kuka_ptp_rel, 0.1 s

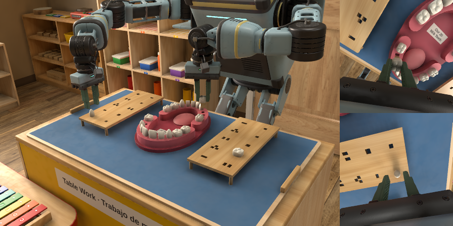R joints 123 33 -104 66 -83 79 -59, 641 -274 99, 0 0 -100, 100 2 0, 33. L joints 118 26 -91 112 87 -89 -69, 435 65 124, 0 1 -100, 42 -91 -1, 22. Torso joints 361. Base. Camera 1342 658 586, -70 -57 -43, -62 79 -5

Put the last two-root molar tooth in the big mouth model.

R: PTP_REL {A1 -0.11, A2 0.08, A3 0.00, A4 -0.08, A5 -0.02, A6 -0.10, A7 -0.15}
L: PTP_REL {A1 -0.04, A2 -0.24, A3 -0.10, A4 0.22, A5 -0.14, A6 -0.04, A7 -0.03}
L: GRIP(13.5)
